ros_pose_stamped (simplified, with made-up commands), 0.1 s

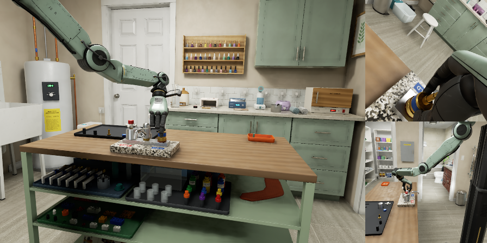R 564 -272 912, 0 0 -100, -90 -44 0, 15, tips 19 31 148, 20 80 150, 8 52 87, -13 48 77. Base. Camera -340 -804 1143, 89 42 -17, 43 -90 2
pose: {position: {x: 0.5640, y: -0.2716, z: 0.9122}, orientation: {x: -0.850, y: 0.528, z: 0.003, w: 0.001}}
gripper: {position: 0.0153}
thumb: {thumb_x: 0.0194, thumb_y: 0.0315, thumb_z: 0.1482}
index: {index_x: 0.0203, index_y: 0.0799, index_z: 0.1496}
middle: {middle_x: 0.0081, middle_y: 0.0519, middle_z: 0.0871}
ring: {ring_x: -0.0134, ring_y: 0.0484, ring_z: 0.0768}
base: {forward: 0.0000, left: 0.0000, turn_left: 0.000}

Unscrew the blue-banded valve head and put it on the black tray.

pose: {position: {x: 0.5642, y: -0.2717, z: 0.9121}, orientation: {x: -0.884, y: 0.467, z: -0.001, w: 0.003}}
gripper: {position: 0.0003}
thumb: {thumb_x: 0.0204, thumb_y: 0.0455, thumb_z: 0.1452}
index: {index_x: 0.0221, index_y: 0.0657, index_z: 0.1461}
middle: {middle_x: 0.0082, middle_y: 0.0519, middle_z: 0.0831}
ring: {ring_x: -0.0134, ring_y: 0.0484, ring_z: 0.0738}
base: {forward: 0.0001, left: 0.0000, turn_left: 0.000}
